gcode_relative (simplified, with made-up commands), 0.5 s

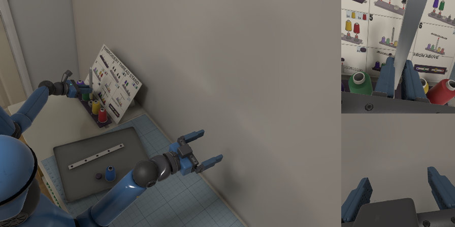R 614 -309 519, 98 -17 9, -17 -99 0, 94. L 576 461 147, 92 -8 -38, -8 -100 0, 16. Base. Camera 111 -554 1198, 52 45 -73, 77 -62 17

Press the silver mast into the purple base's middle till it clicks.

T2 G91 G1 X-2.0 Y3.2 Z-28.2 A-0.2 B-1.9 C3.8 S0.2
